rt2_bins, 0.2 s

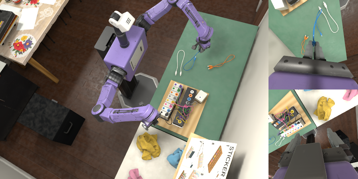R 441 -419 1209, 0 0 -100, -36 -93 0, 94. L 534 209 1110, -1 0 -100, -81 59 1, 11. Base. Camera 660 -636 2490, -30 26 -92, 89 42 -17

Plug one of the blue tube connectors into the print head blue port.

0 128 128 128 128 128 128 0 137 92 106 100 147 139 255 128 128 128
